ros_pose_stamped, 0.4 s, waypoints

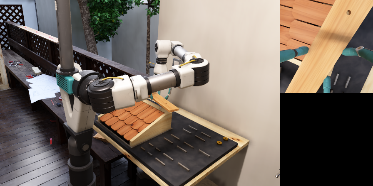R 511 -17 223, 0 0 -100, 97 -24 0, 73, tips 0 -46 199, 35 22 199, -35 22 199. Base. Camera -375 -882 764, 60 70 -39, 77 -64 3
pose: {position: {x: 0.5115, y: -0.0175, z: 0.2233}, orientation: {x: 0.787, y: 0.617, z: -0.003, w: 0.000}}
gripper: {position: 0.0729}
thumb: {thumb_x: 0.0000, thumb_y: -0.0462, thumb_z: 0.1986}
index: {index_x: 0.0348, index_y: 0.0217, index_z: 0.1989}
middle: {middle_x: -0.0352, middle_y: 0.0216, middle_z: 0.1990}
base: {forward: 0.0000, left: 0.0000, turn_left: 0.000}

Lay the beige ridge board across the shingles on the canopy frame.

pose: {position: {x: 0.5290, y: 0.0709, z: 0.1974}, orientation: {x: 0.709, y: 0.705, z: 0.004, w: -0.001}}
gripper: {position: 0.0579}
thumb: {thumb_x: 0.0000, thumb_y: -0.0329, thumb_z: 0.1974}
index: {index_x: 0.0319, index_y: 0.0132, index_z: 0.1981}
middle: {middle_x: -0.0317, middle_y: 0.0127, middle_z: 0.1983}
base: {forward: 0.0000, left: -0.0001, turn_left: 0.000}
